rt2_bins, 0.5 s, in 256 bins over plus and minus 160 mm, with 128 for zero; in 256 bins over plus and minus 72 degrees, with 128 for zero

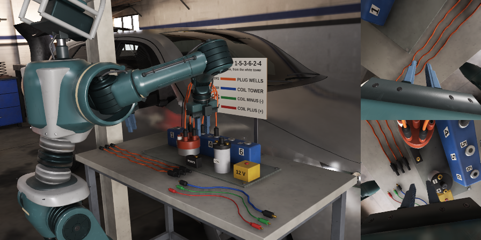R 469 -170 994, 9 11 -99, 98 -20 7, 27. L 404 212 963, 17 0 -98, -90 -41 -16, 24. Base. Camera -446 -1093 1330, 64 74 -22, 74 -67 -5

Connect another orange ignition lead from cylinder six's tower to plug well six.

0 76 171 86 74 139 135 191 108 244 103 175 152 112 199 128 128 128
